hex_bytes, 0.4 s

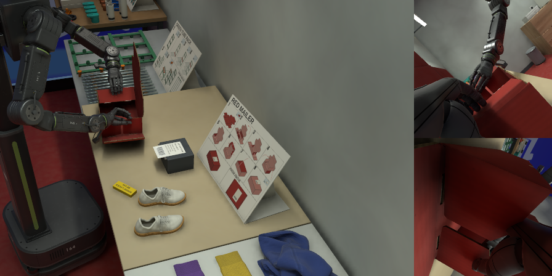R -295 1172 1655, 90 36 23, -24 -1 97, 0, tips 12 33 105, 18 44 106, 3 45 106, -10 35 101, -24 40 92. L -392 1159 1867, 11 87 -48, -21 49 85, 51, tips 12 -8 104, 17 -71 105, 3 -72 105, -10 -71 102, -23 -73 91. Base. Camera 1241, 2 60 80, 100 -4 0

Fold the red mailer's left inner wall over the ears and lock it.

8017FB800800800800FFF80080080080080080080080080080080080080080080080385294347D8097FB6008008008008008008008008107FE800800800800800800800800800
